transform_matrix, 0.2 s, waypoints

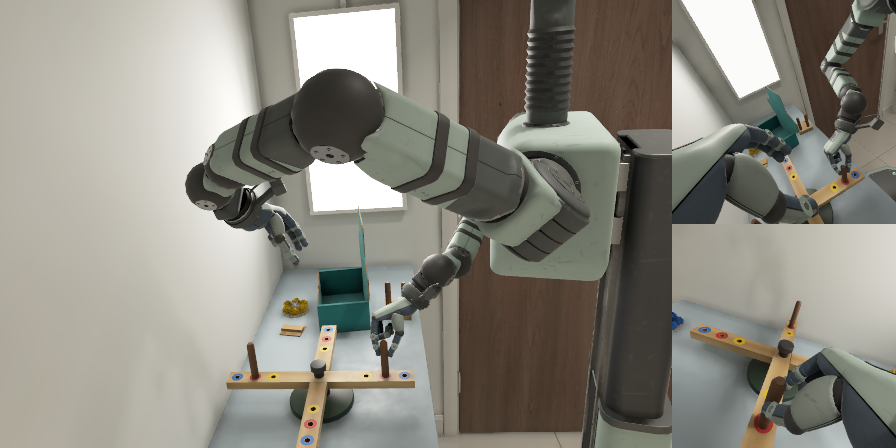R 336 12 122, 1 54 -84, 100 3 2, 4, tips 13 27 104, 13 50 106, 6 38 53, -8 35 47. L 442 143 398, -47 -12 -88, -25 97 0, 53, tips 12 -7 105, 20 -72 106, 6 -72 105, -9 -34 55. Base. Camera 102 844 720, 33 -88 -34, -94 -32 -8
right matrix: -0.035 0.999 0.006 0.336 0.844 0.026 0.536 0.012 0.536 0.024 -0.844 0.122; gripper: 0.004; thumb: 0.013 0.027 0.104; index: 0.013 0.050 0.106; middle: 0.006 0.038 0.053; ring: -0.008 0.035 0.047
left matrix: -0.848 -0.254 -0.465 0.442 -0.224 0.967 -0.121 0.143 0.481 0.002 -0.877 0.398; gripper: 0.053; thumb: 0.012 -0.007 0.105; index: 0.020 -0.072 0.106; middle: 0.006 -0.072 0.105; ring: -0.009 -0.034 0.055
base: 0.000 0.000 0.000

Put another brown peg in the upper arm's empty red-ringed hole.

right gripper: 0.007; thumb: 0.013 0.025 0.105; index: 0.013 0.053 0.106; middle: 0.006 0.037 0.054
left matrix: -0.848 -0.254 -0.465 0.443 -0.224 0.967 -0.120 0.143 0.480 0.003 -0.877 0.398; thumb: 0.013 -0.006 0.105; index: 0.019 -0.071 0.106
